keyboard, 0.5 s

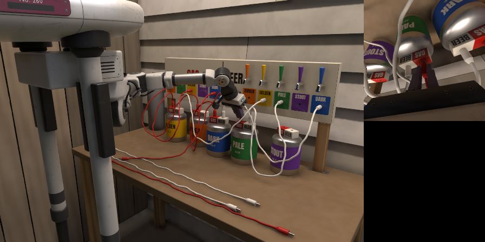R 264 319 1231, 44 83 35, -62 0 78, 13. Base. Camera 539, 0 27 96, 100 1 0

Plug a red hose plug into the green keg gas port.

> f14 x13
